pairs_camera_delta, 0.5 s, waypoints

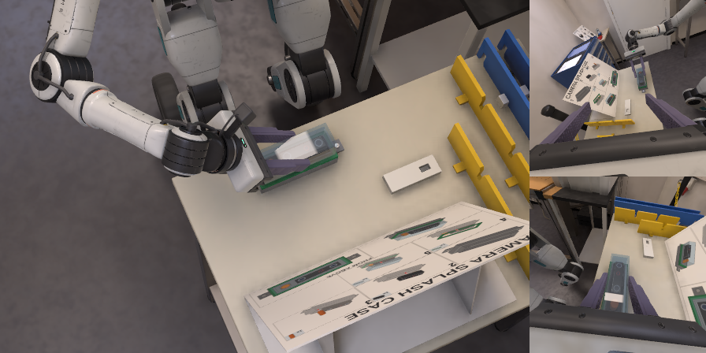R 50 -44 1413, 65 -3 76, 42 84 -33, 47. L 375 -259 1232, -58 77 26, -54 -61 58, 128. Base. Camera 1359, 1 -37 -93

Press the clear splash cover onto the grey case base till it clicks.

R: position x=+0 y=+2 z=+6 rotation rx=+0.0 ry=+0.0 rz=-0.2 grip=-10 | L: position x=+0 y=+0 z=+0 | base forward=+0 left=+0 turn_left=+0.0
